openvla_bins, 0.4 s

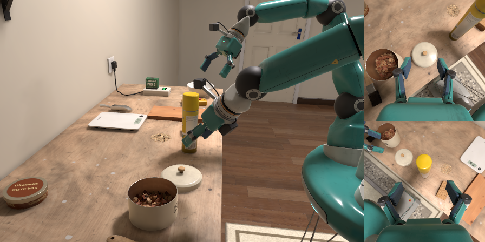R 101 -162 986, -54 84 -2, -54 -33 77, 96. L 39 44 772, -47 53 71, 70 -27 67, 62. Camera 1377, 2 -93 -38

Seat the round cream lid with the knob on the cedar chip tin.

128 128 128 128 128 128 254 106 162 167 110 144 118 140
